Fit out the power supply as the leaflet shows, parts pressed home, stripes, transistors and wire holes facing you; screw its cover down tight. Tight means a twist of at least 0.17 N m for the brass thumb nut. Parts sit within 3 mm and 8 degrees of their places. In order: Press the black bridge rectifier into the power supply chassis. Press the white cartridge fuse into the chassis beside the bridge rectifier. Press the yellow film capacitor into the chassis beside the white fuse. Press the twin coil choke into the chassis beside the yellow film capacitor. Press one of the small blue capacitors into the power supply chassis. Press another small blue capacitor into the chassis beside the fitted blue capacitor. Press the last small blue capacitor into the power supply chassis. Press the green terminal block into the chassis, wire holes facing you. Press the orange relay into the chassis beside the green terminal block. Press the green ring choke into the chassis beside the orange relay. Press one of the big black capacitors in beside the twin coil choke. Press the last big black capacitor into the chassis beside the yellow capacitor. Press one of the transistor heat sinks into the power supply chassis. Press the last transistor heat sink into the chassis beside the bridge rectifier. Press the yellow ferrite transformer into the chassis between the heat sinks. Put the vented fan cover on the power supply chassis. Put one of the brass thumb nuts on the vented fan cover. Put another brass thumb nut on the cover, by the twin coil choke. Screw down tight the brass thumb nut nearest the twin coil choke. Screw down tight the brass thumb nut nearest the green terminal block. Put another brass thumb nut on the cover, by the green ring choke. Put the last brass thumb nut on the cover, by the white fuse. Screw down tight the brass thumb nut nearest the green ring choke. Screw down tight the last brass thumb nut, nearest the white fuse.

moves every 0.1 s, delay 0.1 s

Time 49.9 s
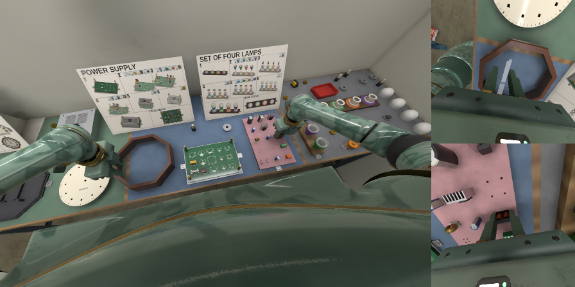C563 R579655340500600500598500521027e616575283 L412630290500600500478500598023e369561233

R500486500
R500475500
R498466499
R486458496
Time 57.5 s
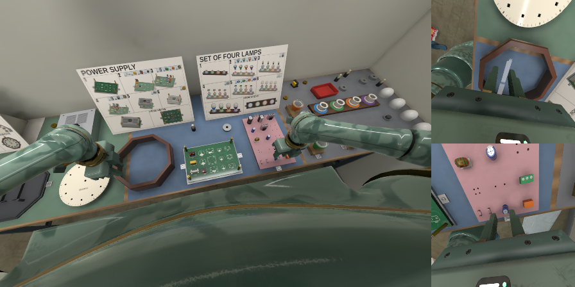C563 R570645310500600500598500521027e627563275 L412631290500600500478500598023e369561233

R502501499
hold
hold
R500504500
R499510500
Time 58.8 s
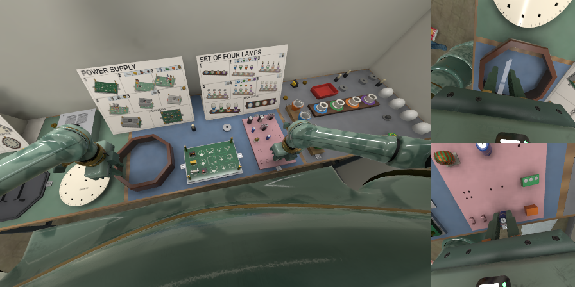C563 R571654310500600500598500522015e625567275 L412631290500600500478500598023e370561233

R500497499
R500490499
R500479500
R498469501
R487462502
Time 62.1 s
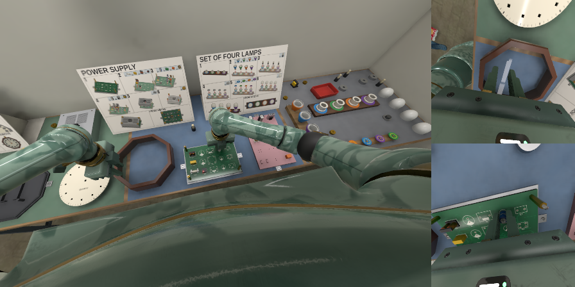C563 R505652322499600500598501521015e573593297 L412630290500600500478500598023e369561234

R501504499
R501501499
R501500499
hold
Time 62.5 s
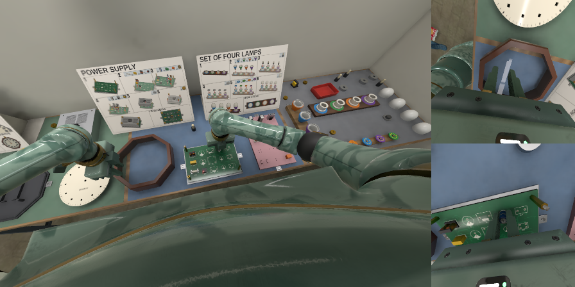C563 R505653322500600500598500521015e573593297 L412631290500600500478500598023e370561233

hold
R501500499500500499510
R501500499500500499505
hold
R500499500
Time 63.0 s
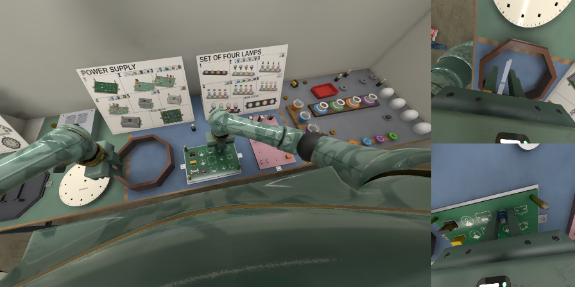C563 R505653322500600500598500521020e573593297 L412630290500600500478500598023e369561233

hold
R500499500
R500492500
R500481500
R507469502
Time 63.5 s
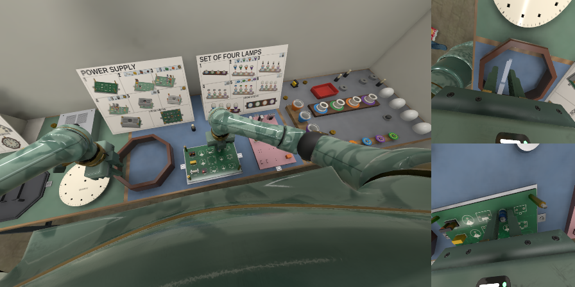C563 R505651322500600500598500521020e573593297 L412630290500600500478500598023e369561233

R520460504
R537466509500500500507
R553481514
R563495516e550486487
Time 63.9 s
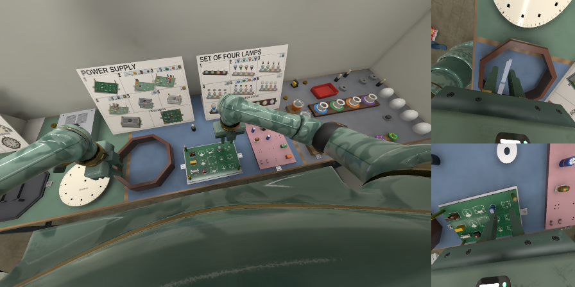C563 R516637325500600501598500521027e581587301 L412631290500600500478500598023e370561233

R566500516
R566502516
R566502517
R561508516
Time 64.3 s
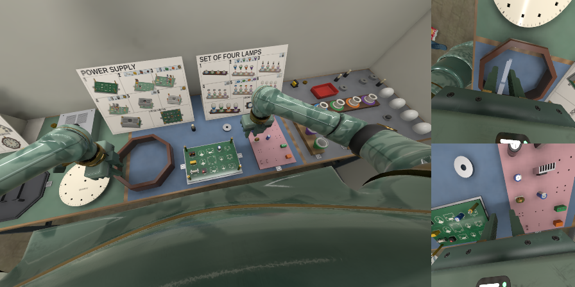C563 R542637332500600500598500521027e602580295 L412630290500600500478500598023e369561233

R552516513
R538520509
R525517506
R514511503
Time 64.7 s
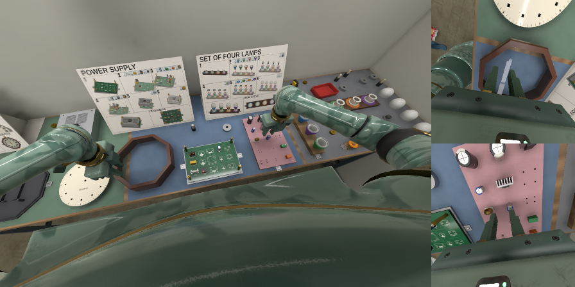C563 R562643337500600500598500521027e612575288 L412630290500600500478500598023e369561233

R506505502
hold
hold
hold
hold
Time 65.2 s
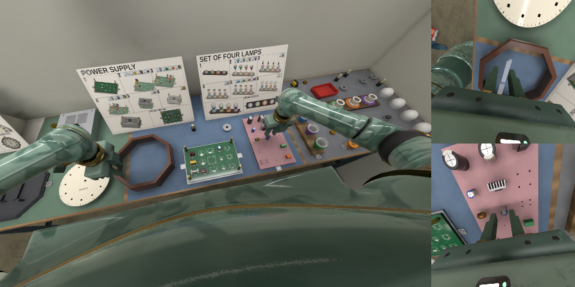C563 R564645338500600500598500521027e613575287 L412630290500600500478500598023e369561233

R501504499
R502510499500499500500
R502515499
R501518500
R500516500
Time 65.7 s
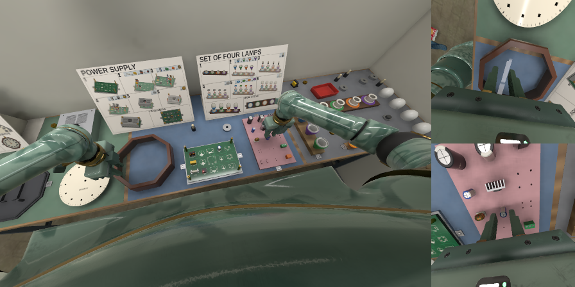C563 R565649337500600500598500522027e613577286 L412630290500600500478500598023e369561233

R500511499500500500480
R500505499
hold
hold
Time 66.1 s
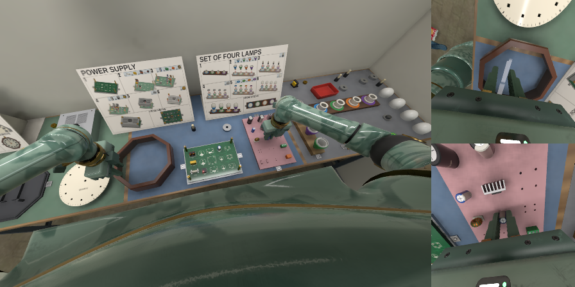C563 R565654337500600500598500522015e611579286 L412630290500600500478500598023e369561233

hold
R500495500
R500488500
R500478500
R499471499500499500500
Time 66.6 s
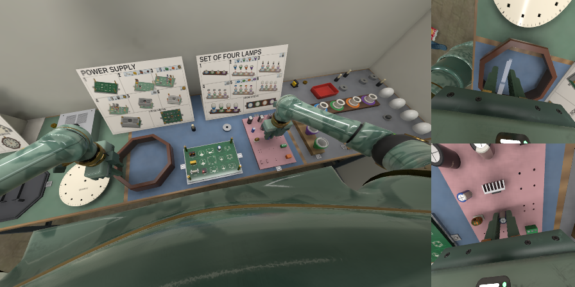C563 R565652337500600500598500522015e612578286 L412630290500600500478500598023e369561233

R493464497500492500500
R486462494500482500500e504490505
R481473491500468500500
R479486490499455500500
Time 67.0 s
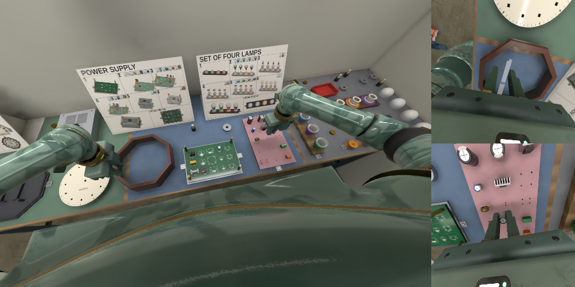C563 R562638336500600501594500533015e615573287 L412630290500600500478500598023e369561233

R476496488499449499500
R473499488500448500500
R472500487500449500500
R472500487500448500500
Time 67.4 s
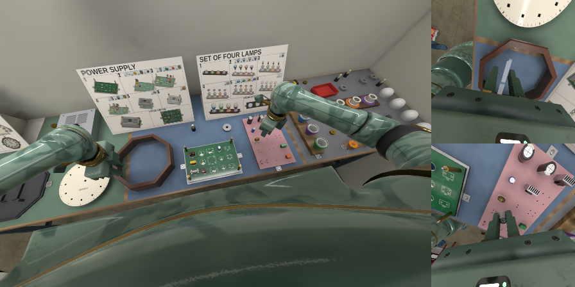C563 R553635332500600500552500585015e611574290 L412631290500600500478500598023e369561233

R472500487500448500500e484512506
R472501487500448500500e483513505
R472500487500449500500e482512506
R472500487501448500500
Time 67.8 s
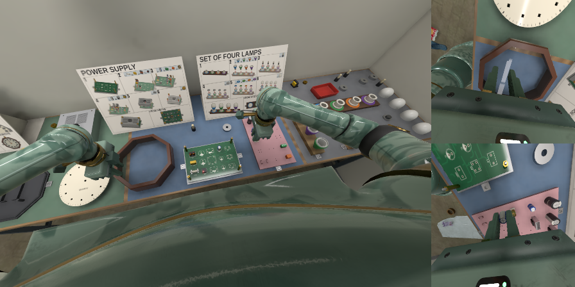C563 R541635326500600500480500598015e605579293 L412630290500600500478500598023e369561233

R472500487501448500500
R472500487500448500500
R472500487500448500500
R472500487500448500500e478510505
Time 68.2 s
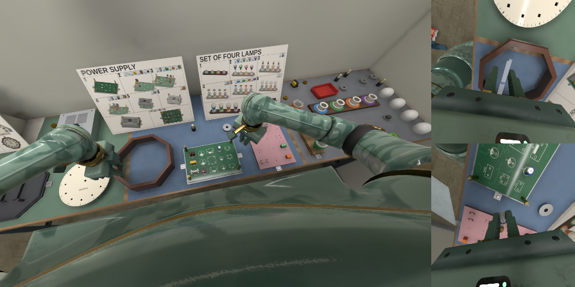C563 R529635321500600500419500558015e597583296 L412630290500600500478500598023e369561233

R473503487500450501500
R473507487500453501500
R471517487501469500500
R470525487
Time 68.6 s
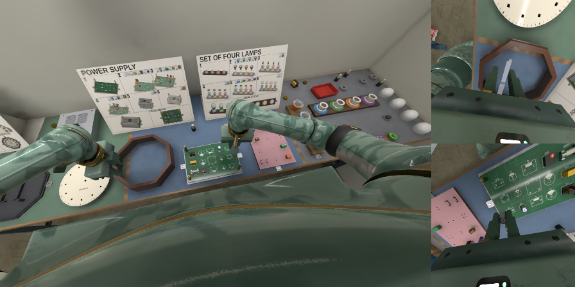C563 R518637316500600500401500489015e588587298 L412630290500600500478500598023e369561233

R476524489
R485517492500501501500
R493509496
hold
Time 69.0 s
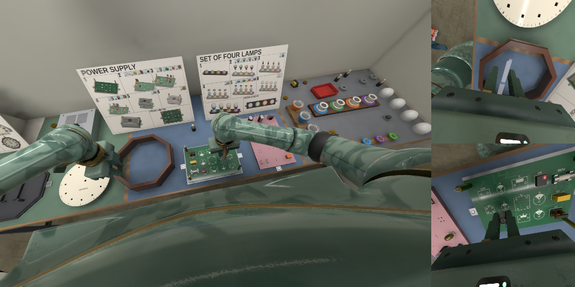C563 R508646311500600500402500479015e579592296 L412631290500600500478500598023e370561233

hold
R500500500500500500500
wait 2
R500504500
R500508500
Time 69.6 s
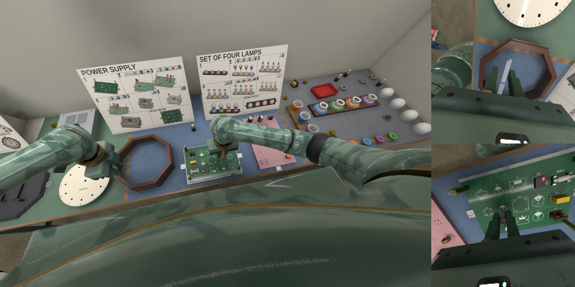C563 R507647311500600500402500479015e578593295 L412631290500600500478500598023e369561233

R500511499
R500511499
R500509500
R500507500
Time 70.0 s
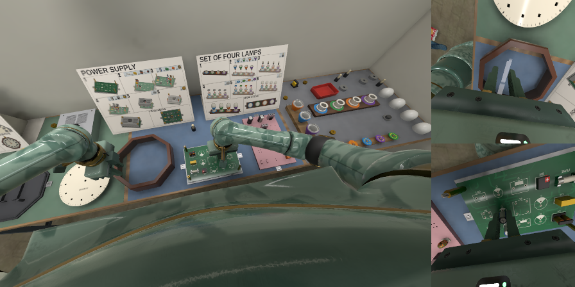C563 R507651311500600500402500479015e577594294 L412631290500600500478500598023e369561233

R500507500
R500508499
R500509500500500500500
R500509500
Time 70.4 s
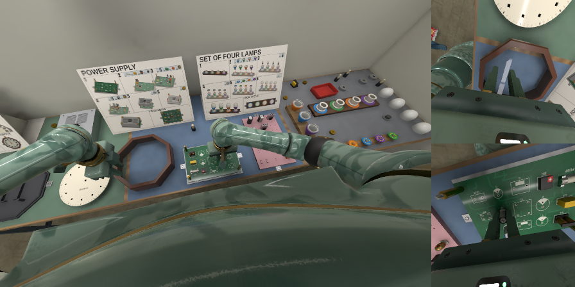C563 R507653312500600501402500479015e577595294 L412631290500600500478500598023e369561234

R501505499
R501502499e500503496
hold
hold
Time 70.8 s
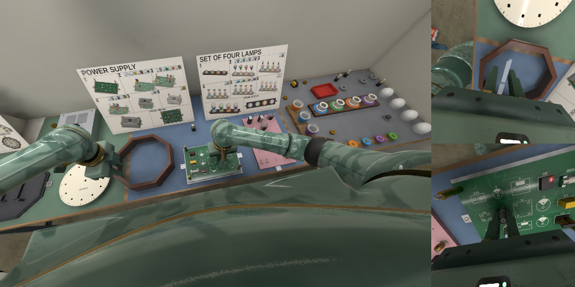C563 R507653311500600501402500479015e577595293 L412631290500600500478500598023e370561233

hold
hold
R500500500
hold
hold
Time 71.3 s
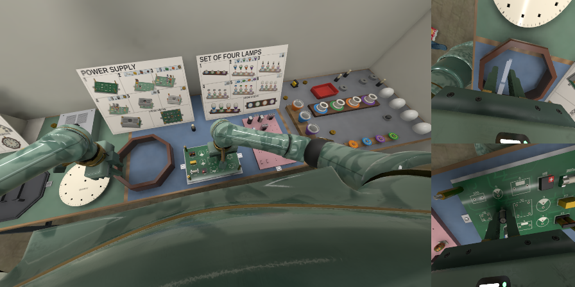C563 R507653311500600500402500479015e577595293 L412631290500600500478500598023e369561233

hold
R500500500500500500510
R500500500500500500505
R500501499
hold
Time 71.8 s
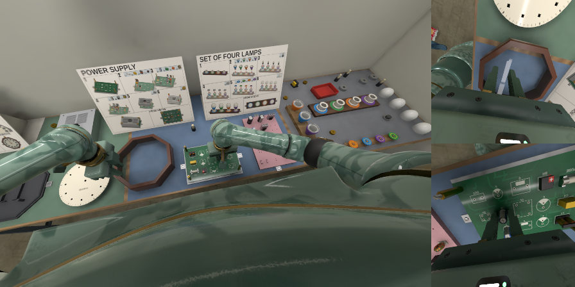C563 R507653311500600500402500479020e577595293 L412631290500600500478500598023e369561233

hold
R501499500
R501498500
R500489500
R500476501
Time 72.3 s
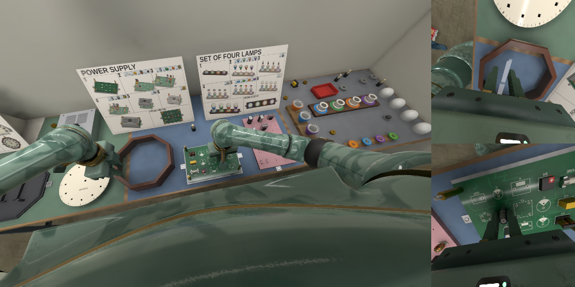C563 R507653311500600500402500479020e577595292 L412631290500600500478500598023e369561233

R508465507
R518459515500500500507
R531469526
R541485537e530483504
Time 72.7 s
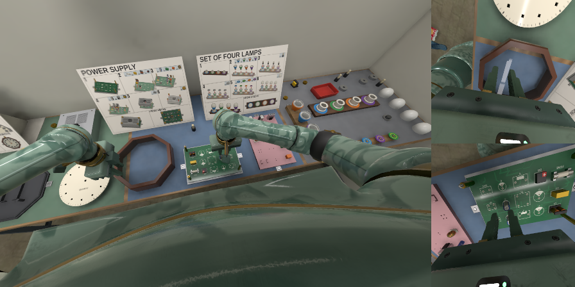C563 R511640314500600501402500479027e581590298 L412631290500600500478500598023e370561233

R548497542e531486498
R550500543e528486496
R549500543e524486497
R547501542e519488498
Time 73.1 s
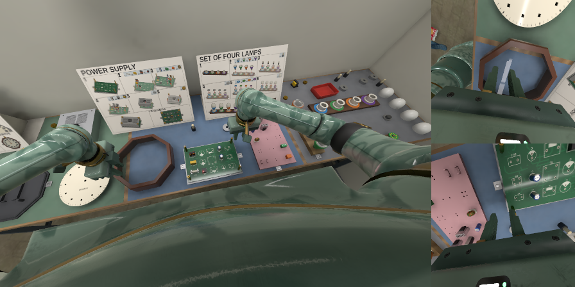C563 R529637330500600500402500479027e594583298 L412630290500600500478500598023e369561233

R542507537
R533515529
R520520517
R507519506
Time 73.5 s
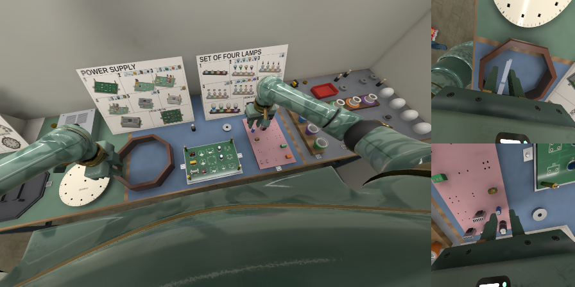C563 R546640346500600500402500479027e599580297 L412630290500600500478500598023e369561233

R501512500
R500505499
hold
R499500500
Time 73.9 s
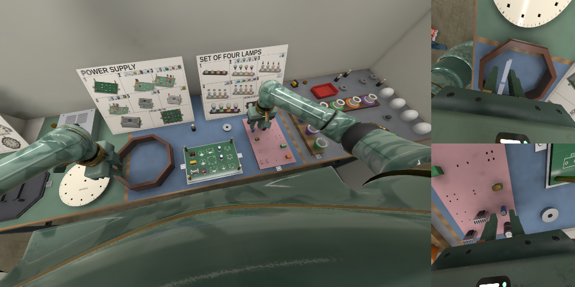C563 R548645348500600500402500479027e598582296 L412630290500600500478500598023e369561233

hold
R499503500
R500508500
R500515500
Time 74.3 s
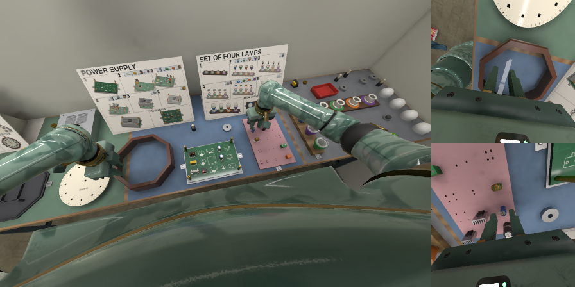C563 R548646348500600500402500479027e598582296 L412631290500600500478500598023e369561233

R500518501
R500516501
R499512500500500500480
R500507500
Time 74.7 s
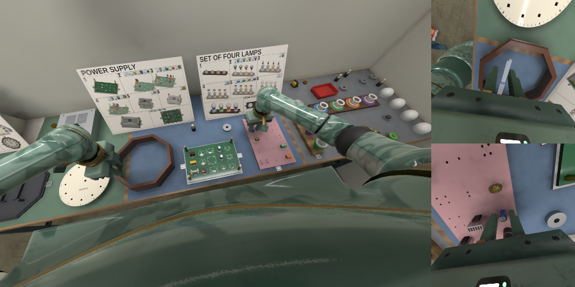C563 R548653348500600500402500479024e596584295 L412631290500600500478500598023e369561233

hold
hold
hold
R501498500
R501492500
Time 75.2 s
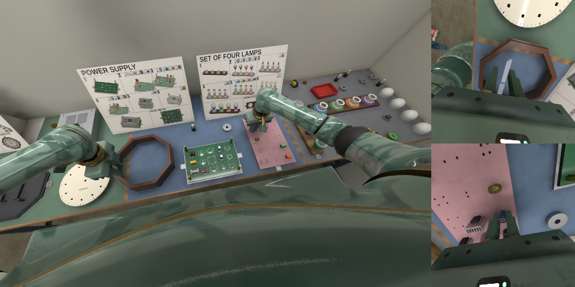C563 R548654348500600500402500479015e595585296 L412631290500600500478500598023e369561233

R500481500
R499472499500501500500
R494464492500506500500
R487459483499514500500
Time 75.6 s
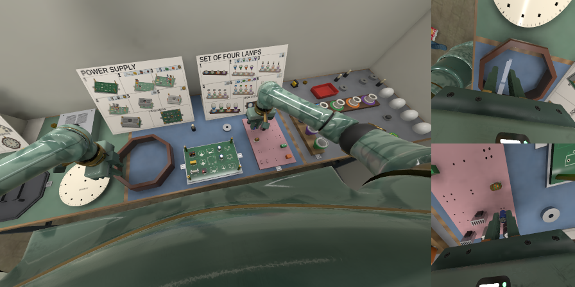C563 R547645348500600501402500480015e597582296 L412630290500600500478500598023e369561233

R477469470499526500500
R467485459499539500500
R461497452499545500500e489512498
R459501450499547500500e483515498
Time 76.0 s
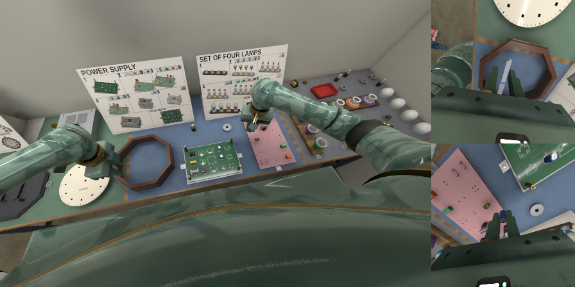C563 R537635335500600501403500523015e600579297 L412630290500600500478500598023e369561233

R460501450499547500500e480515499
R460501449499547501500e476515500
R460502450499547501500e473516500
R461503452499546500500e469517499
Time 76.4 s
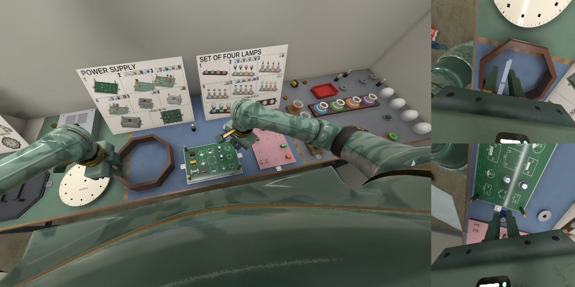C563 R520635314500600501438499578015e592586297 L412631290500600500478500598023e369561233

R470512463499535500500
R481524477499522500500
R492528489499510500500
R498522496500504501500
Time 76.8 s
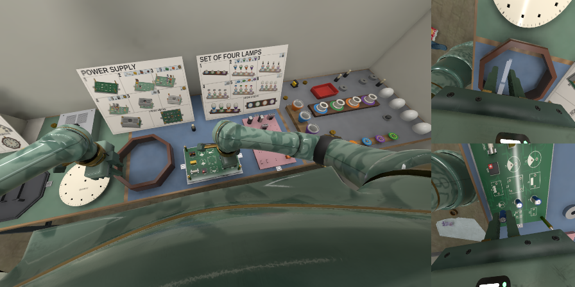C563 R510642301501600500477501597015e581593294 L412631290500600500478500598023e370561233

R500513500
hold
hold
hold
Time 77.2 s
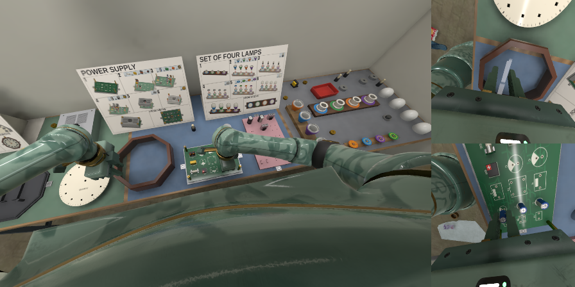C563 R509647300500600500479500598015e581595291 L412631290500600500478500598023e369561233

R501503500500499500500
R501506500
R501508500500499499500
R501509499
R500508499
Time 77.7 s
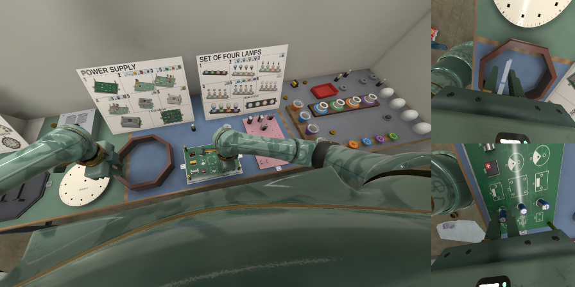C563 R510649301500600500478500598015e581596290 L412631290500600500478500598023e369561233

R500507500
R500506500501500500500
R501507499
R501509499
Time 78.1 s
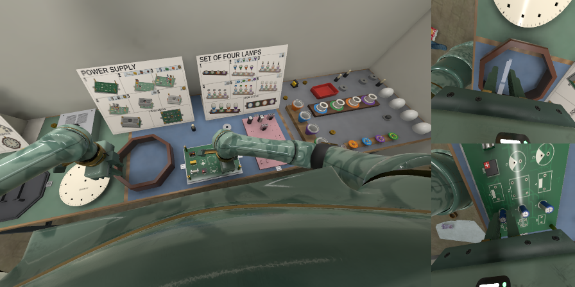C563 R509651301501600500478500597015e581596290 L412630290500600500478500598023e369561233

R501509500
R501504500
R501501500
R501500500
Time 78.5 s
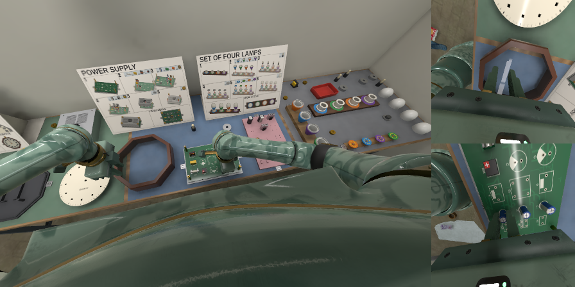C563 R510652301500600501478500597015e581597289 L412631290500600500478500598023e369561234

hold
hold
R501500500500500500510
R501500500500500500505
hold
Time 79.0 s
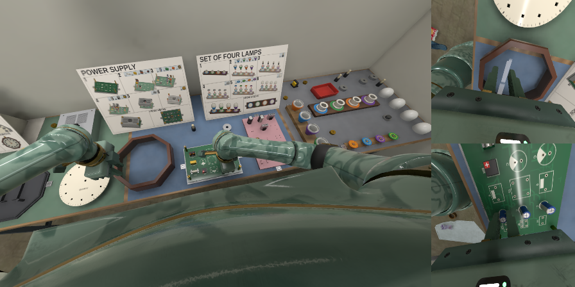C563 R510652300500600500478500597015e581596289 L412630290500600500478500598023e370561233

hold
hold
R499499500
R499496500
R500487500
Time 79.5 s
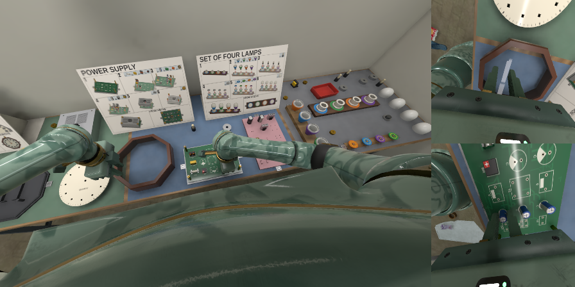C563 R510652300500600500478500597020e581596289 L412630290500600500478500598023e369561233

R502476500
R510466502500505500500
R520463507500513500517
R536474513499526500500e532483503
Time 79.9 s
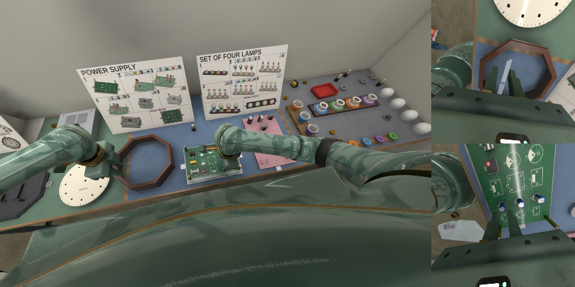C563 R512642301500600501482499598021e583594292 L412631290500600500478500598023e370561233

R550489517499537500500e544483492
R558498519499542500500e550481484
R558501520500542500500e547478482
R559502521500542499500e544474480
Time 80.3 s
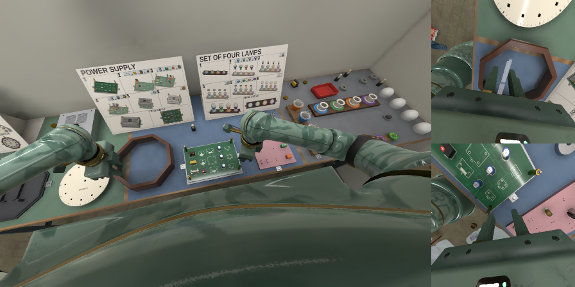C563 R532637308500600500534500594037e599586290 L412630290500600500478500598023e369561233

R558502521500541500500e540472481
R558501521500542500500e537470482
R557502520500541500500e532471483
R556505520500539500500
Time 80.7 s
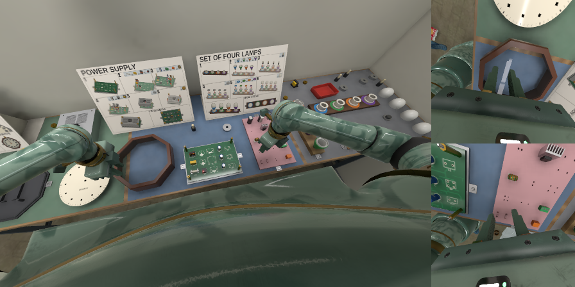C563 R556638317500600500582500558037e617575282 L412630290500600500478500598023e369561233

R554509519500535500500
R545516516500522500500
R535522512
R523521508501501500500
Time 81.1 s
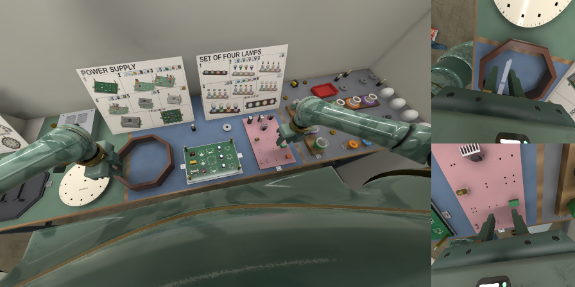C563 R577643325500600499598500521037e625565277 L412630290500600500478500598023e369561233

R515514505
R507507502
hold
hold
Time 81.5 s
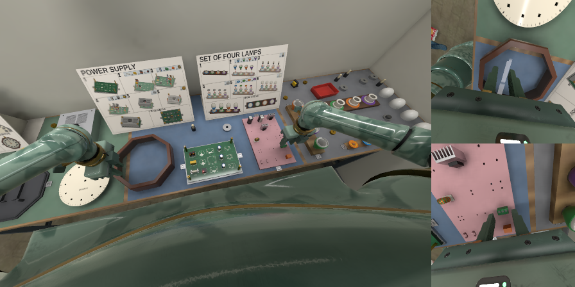C563 R582648327500600500598500521037e626566275 L412630290500600500478500598023e369561233

hold
hold
R500503500
R500508500
R500512500
